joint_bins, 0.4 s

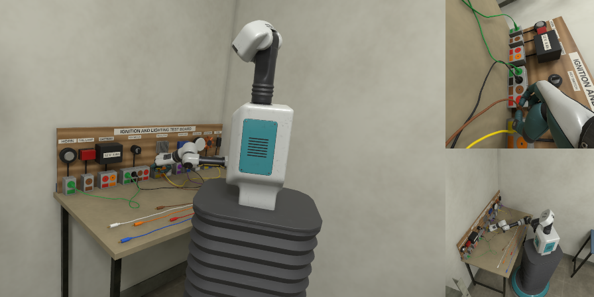R joints -10 50 105 18 -35 -6, 481 -488 68, 38 -47 -80, 89 42 18, 2, tips 18 34 106, 19 58 108, 7 45 63, -10 43 56, -22 41 51. Torso joints 339. Base. Camera -4 868 555, 12 -97 -22, -98 -15 12

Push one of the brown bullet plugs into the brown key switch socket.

140 135 118 227 151 33 0 128 128 128 128 128 128 128 128 128 128 128 128 128 128 128 128 128 128 128
